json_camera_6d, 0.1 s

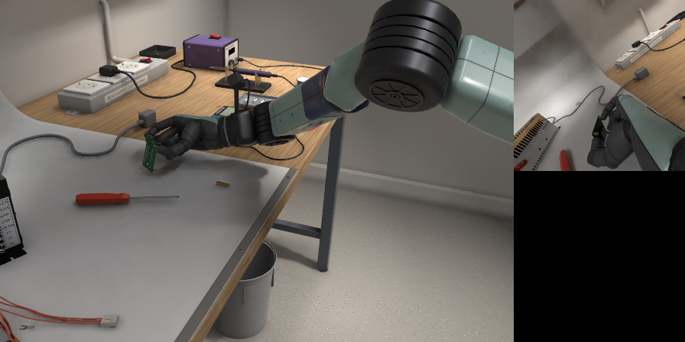R -200 -43 902, -79 50 -35, -57 -41 72, 21, tips 16 21 107, 17 70 108, 6 44 67, -10 42 60, -21 40 54. Camera 448, 2 -88 -48
{"arm": {"position": [-0.200, -0.043, 0.902], "rotation": [-0.218, -0.765, -0.606, -0.568, -0.405, 0.716], "gripper": 0.021, "thumb": [0.016, 0.021, 0.107], "index": [0.017, 0.070, 0.108], "middle": [0.006, 0.044, 0.067], "ring": [-0.010, 0.042, 0.060], "little": [-0.021, 0.040, 0.054]}}

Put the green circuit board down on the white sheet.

{"arm": {"position": [-0.200, -0.036, 0.905], "rotation": [-0.222, -0.764, -0.605, -0.569, -0.403, 0.717], "gripper": 0.018, "thumb": [0.016, 0.023, 0.106], "index": [0.017, 0.067, 0.106], "middle": [0.007, 0.044, 0.067], "ring": [-0.010, 0.042, 0.059], "little": [-0.021, 0.041, 0.054]}}
